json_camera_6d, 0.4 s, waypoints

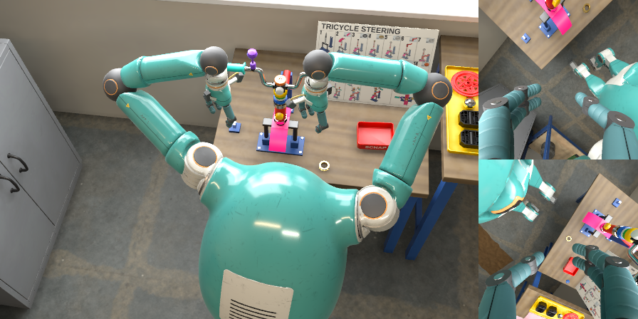R 207 -109 1533, 7 52 85, -42 -76 50, 43, tips 0 -31 146, 12 29 146, -12 29 146. L -49 -128 1589, 6 52 85, 56 69 -46, 52, tips 0 35 146, 12 -34 146, -12 -34 146. Base. Camera 1704, -7 -52 -85
{"right": {"position": [0.207, -0.109, 1.533], "rotation": [-0.907, 0.389, -0.164, -0.416, -0.762, 0.496], "gripper": 0.043, "thumb": [0.000, -0.031, 0.146], "index": [0.012, 0.029, 0.146], "middle": [-0.012, 0.029, 0.146]}, "left": {"position": [-0.049, -0.128, 1.589], "rotation": [0.823, -0.510, 0.250, 0.564, 0.686, -0.460], "gripper": 0.052, "thumb": [0.000, 0.035, 0.146], "index": [0.012, -0.034, 0.146], "middle": [-0.012, -0.034, 0.146]}, "base": [0.000, 0.000, 0.000]}

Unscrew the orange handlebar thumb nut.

{"right": {"position": [0.208, -0.109, 1.532], "rotation": [-0.907, 0.388, -0.164, -0.416, -0.761, 0.497], "gripper": 0.043, "thumb": [0.000, -0.031, 0.146], "index": [0.012, 0.030, 0.147], "middle": [-0.012, 0.030, 0.147]}, "left": {"position": [-0.049, -0.128, 1.588], "rotation": [0.823, -0.509, 0.251, 0.564, 0.685, -0.461], "gripper": 0.052, "thumb": [0.000, 0.035, 0.146], "index": [0.012, -0.034, 0.146], "middle": [-0.012, -0.034, 0.146]}, "base": [0.061, 0.032, 0.018]}
